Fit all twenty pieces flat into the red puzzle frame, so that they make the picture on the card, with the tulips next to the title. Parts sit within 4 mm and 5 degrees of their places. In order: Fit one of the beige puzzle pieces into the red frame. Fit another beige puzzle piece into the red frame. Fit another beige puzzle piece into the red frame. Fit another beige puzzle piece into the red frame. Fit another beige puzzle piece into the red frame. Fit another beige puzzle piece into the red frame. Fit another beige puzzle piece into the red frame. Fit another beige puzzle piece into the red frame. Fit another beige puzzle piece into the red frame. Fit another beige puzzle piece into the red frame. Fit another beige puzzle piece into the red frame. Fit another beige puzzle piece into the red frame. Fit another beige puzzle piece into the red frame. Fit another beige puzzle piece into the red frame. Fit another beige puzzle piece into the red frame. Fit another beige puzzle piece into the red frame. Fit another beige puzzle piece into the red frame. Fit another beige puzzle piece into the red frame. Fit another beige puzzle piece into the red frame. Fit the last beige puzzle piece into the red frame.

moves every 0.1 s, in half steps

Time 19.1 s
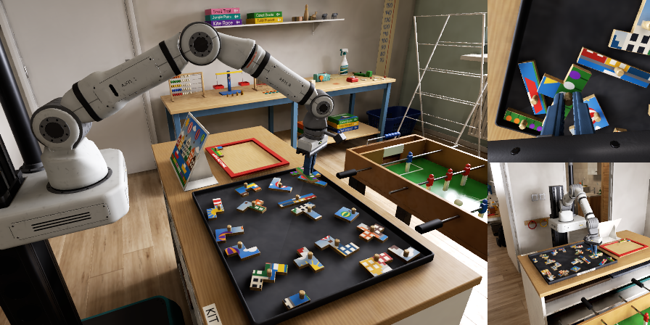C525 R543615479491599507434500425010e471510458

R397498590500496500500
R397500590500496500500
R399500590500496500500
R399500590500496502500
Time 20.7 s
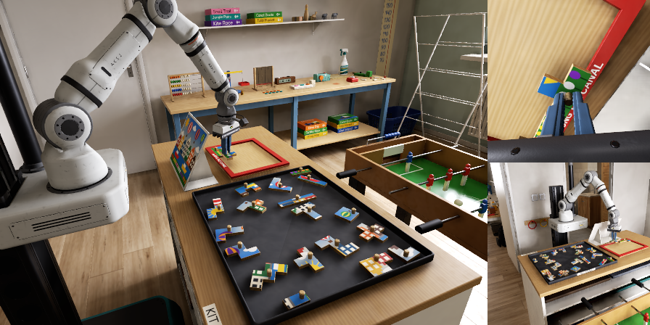C525 R475620537491599506441499419010e438488495

hold
hold
hold
R500502500
R498506500
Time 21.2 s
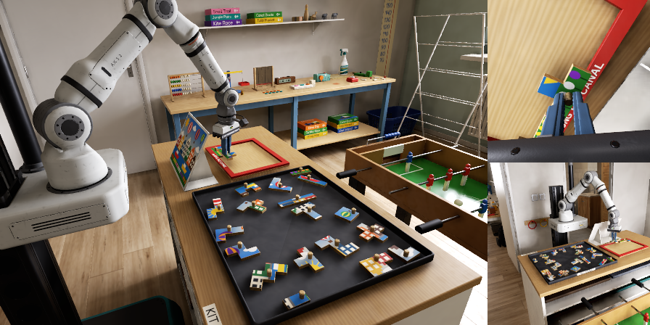C525 R475620537491599506441499419010e438488495

R498510500
R498512500
R500512500
R500512500
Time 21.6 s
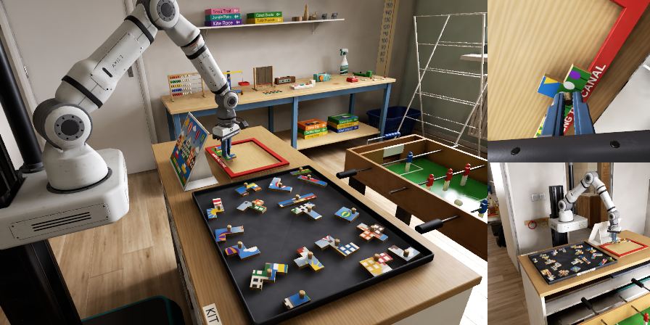C525 R475623537491599506441499419010e439490496

R500510500
R500510500
R500510500
R500508500
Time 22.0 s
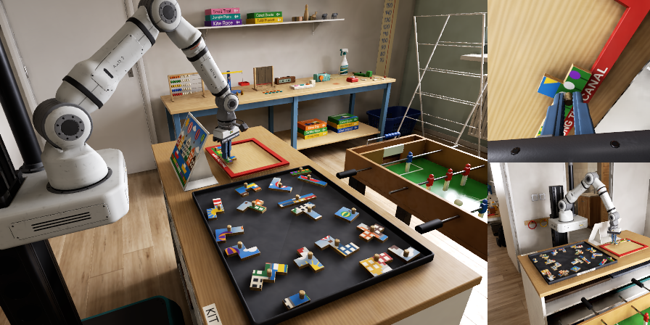C525 R475625538491599506441499419010e440491496

R500506500
R500506500
R498508500
R498508500
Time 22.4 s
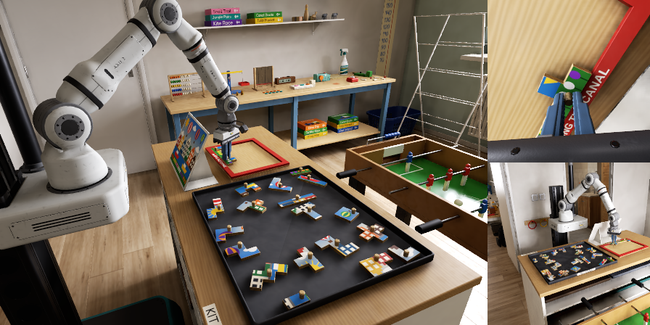C525 R475626538491599506441499419010e440492497

R496506499
R498506498
hold
R500502500
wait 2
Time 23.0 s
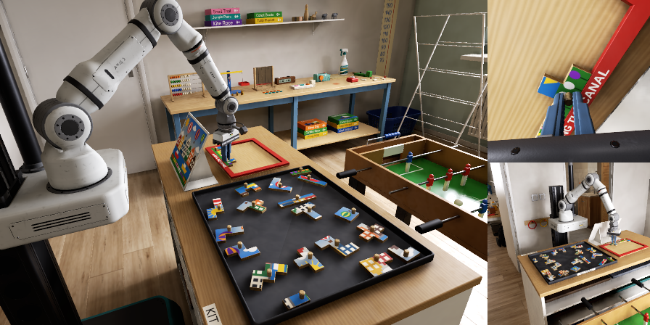C525 R474628537491599506441499419010e440493497

R500502500500500500510
R500502500500500500509
hold
hold
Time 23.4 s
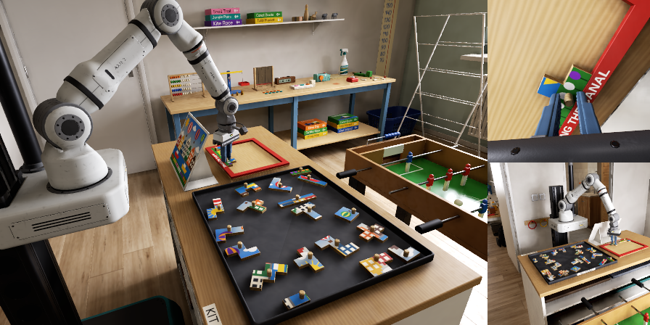C525 R474628537491599506441499419019e441493498

R500494500
R500490500
R500480500
R500472500
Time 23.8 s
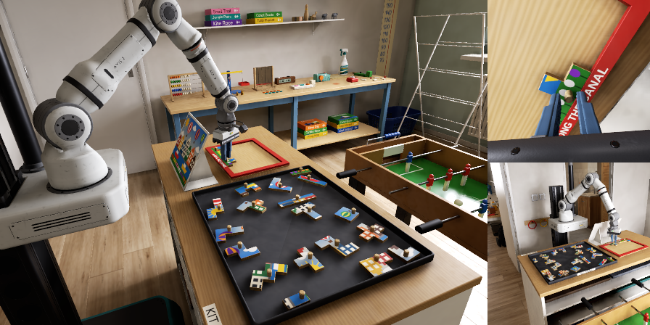C525 R474626537491599506441499419019e440492497

R507466495500498500500
R517466488502494502500
R537468477502488502509
R562476463500480502500
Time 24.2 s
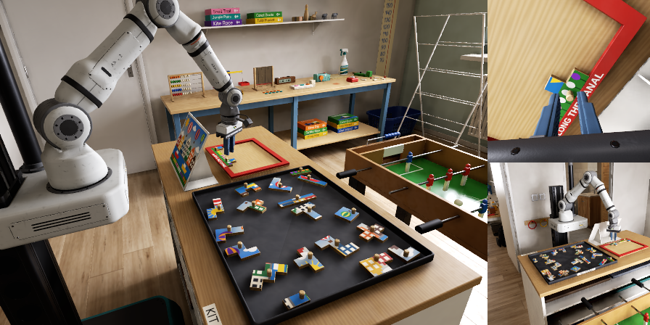C525 R480619534490599506446500416025e440488493

R584484448500472502500
R601494438503466504500
R610500431503464504500
R614500430501462504500
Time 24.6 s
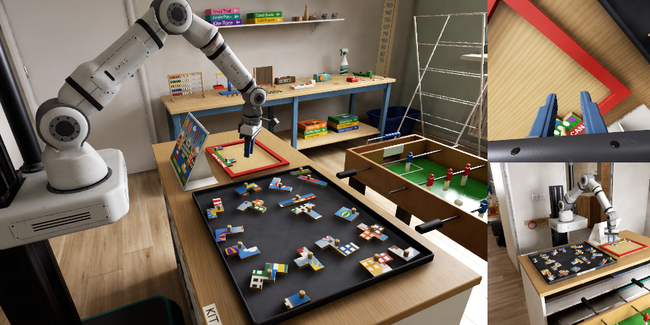C525 R497617524486599505464500407028e450493486

R612500431501462504500
R612500431501462504500
R612502431501462504500
R612504431501462504500
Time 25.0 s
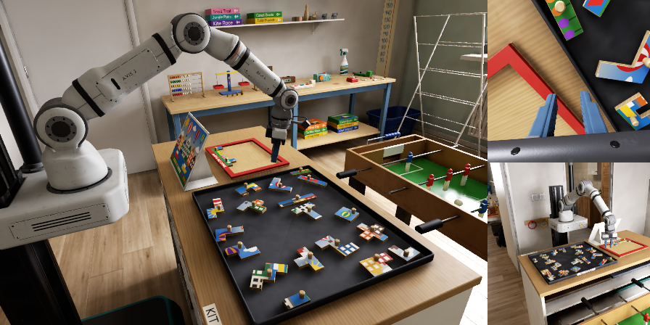C525 R523618509481598501494500400028e462505478

R610508431500462502500
R608514433498464502500
R593516443498468502500
R575518456498476502500
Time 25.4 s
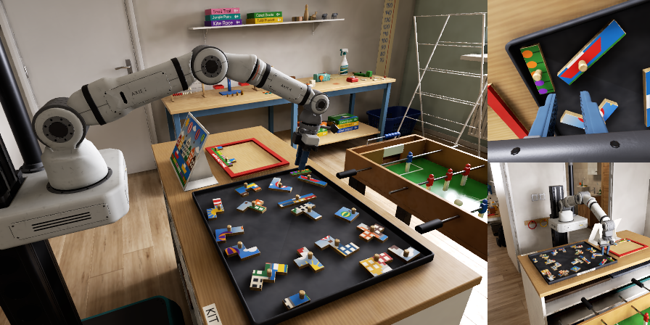C525 R544620496479598497518500402028e473525472

R550514469500484502500
R528510482500490500500
R513506492
hold
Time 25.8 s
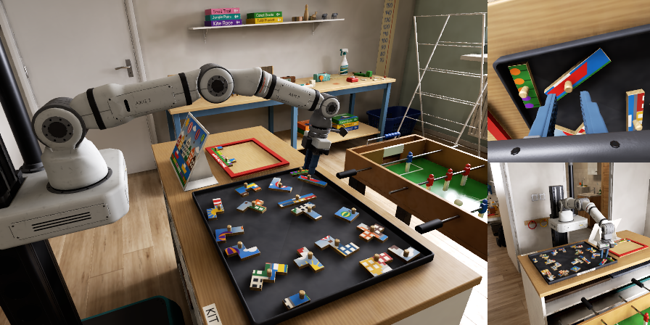C525 R549622493479598495524501403028e476537470

hold
hold
R500508500
R502516500
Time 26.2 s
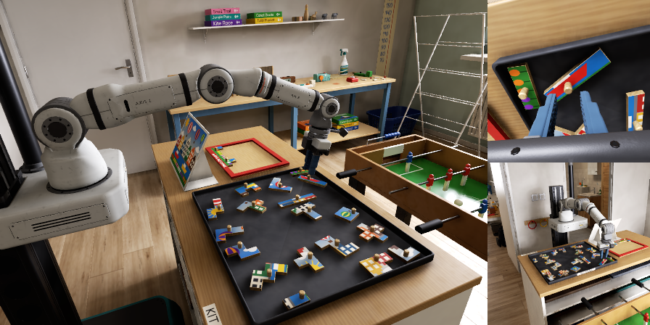C525 R549623493479598495524500403028e476537470

R502524500
R502524500
R500520500
R500514500
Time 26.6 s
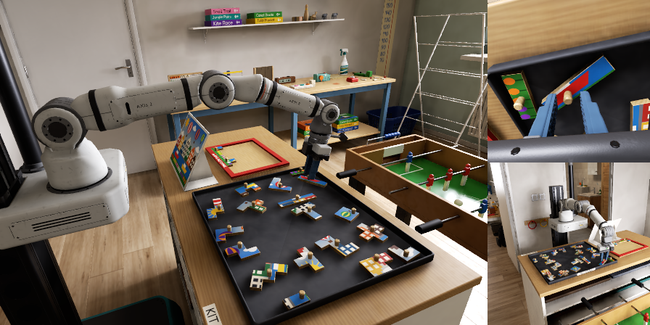C525 R550628493479598495524500403028e477542470

R500508500
hold
hold
R500498500500500500472
hold
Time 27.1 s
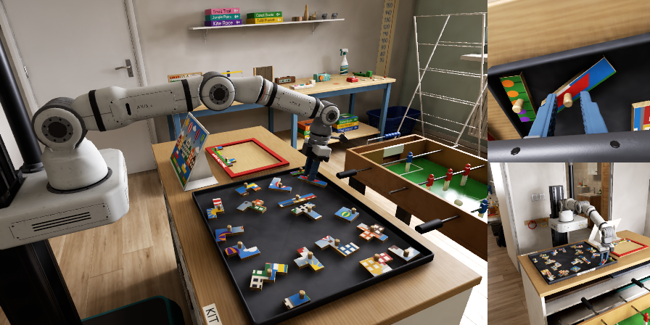C525 R550629493479598495524500403027e477543470

hold
hold
hold
hold
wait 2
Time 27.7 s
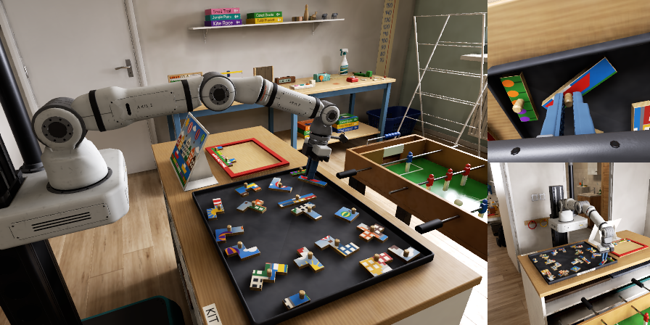C525 R550628493479598495524500403011e477543470

R500492500
R498482500
R498468500
R496458501
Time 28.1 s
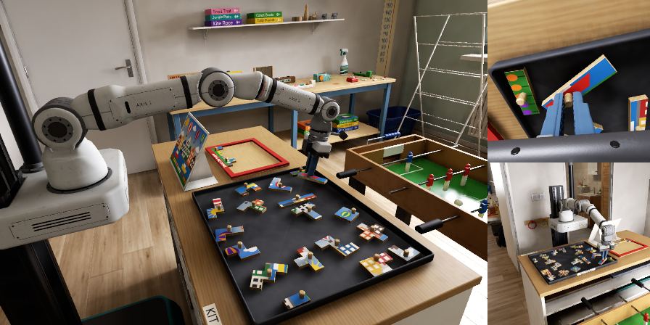C525 R550624493479598495524500403011e477540470

R487454510500502500500
R477454521500504500500
R453464543500508500500
R434474561500512500500
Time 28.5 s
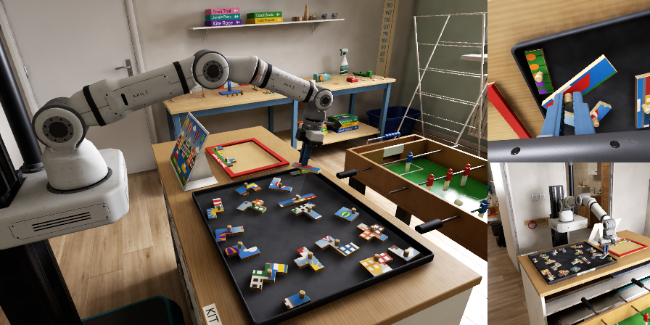C525 R543616499479598496520500402011e474528472

R414486578500514500500
R403494590500516500500
R397498592500518502500
R398498594500518502500
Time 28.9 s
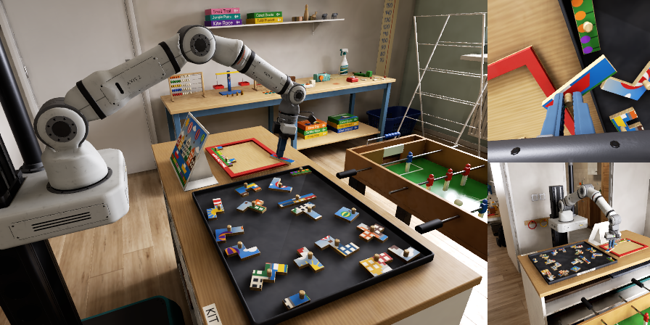C525 R523615516479598498509500400011e465512481

R398498594500518502500
R396500595500518500500
R396500595502520500500
R396500595502520500500
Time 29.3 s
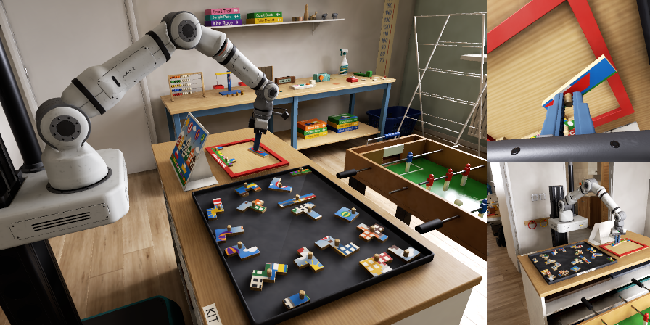C525 R502615535479598501495500400011e454503491

R398500594500518502500
R398504594500518502500
R401510592500518500500
R405514585502516500500
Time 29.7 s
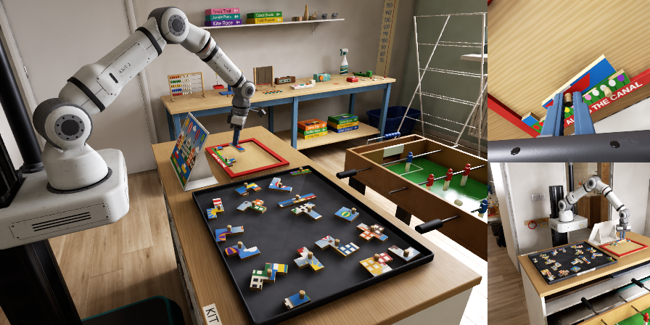C525 R484616552479598503484499401011e444500501

R421516571502514500500
R443514554502510502500
R466512531500506502500
R482508515
